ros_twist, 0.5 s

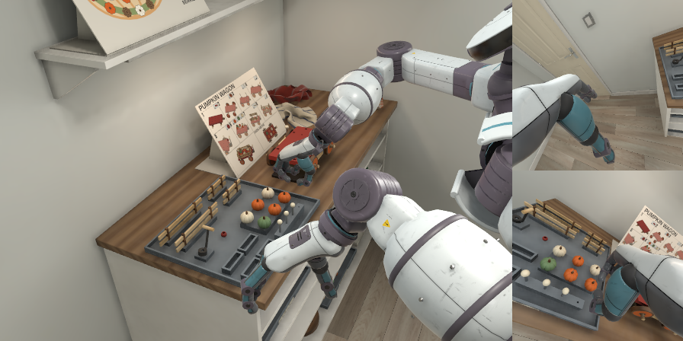R 636 -9 106, 0 0 -100, 100 -6 0, 9, tips 24 37 134, 26 79 135, 9 54 93. L 379 538 269, 1 0 -100, -83 -56 -1, 119, tips 21 14 152, 30 -130 154, 6 -130 154. Base. Camera 120 1052 897, 44 -72 -53, -87 -49 -6

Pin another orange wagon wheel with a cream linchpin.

right_twist: {linear: {x: -0.051, y: 0.087, z: -0.023}, angular: {x: -0.01, y: -0.01, z: 0.10}}
right_gripper: {position: 0.010}
right_thumb: {thumb_x: 0.000, thumb_y: 0.000, thumb_z: 0.000}
right_index: {index_x: 0.000, index_y: 0.000, index_z: 0.000}
right_middle: {middle_x: 0.000, middle_y: 0.000, middle_z: 0.000}
left_twist: {linear: {x: 0.000, y: 0.000, z: 0.000}, angular: {x: 0.00, y: 0.00, z: 0.00}}
left_gripper: {position: 0.119}
left_thumb: {thumb_x: 0.000, thumb_y: 0.000, thumb_z: 0.000}
left_index: {index_x: 0.000, index_y: 0.000, index_z: 0.000}
left_middle: {middle_x: 0.000, middle_y: 0.000, middle_z: 0.000}
cmd_vel: {linear: {x: 0.000, y: 0.000}, angular: {z: 0.000}}
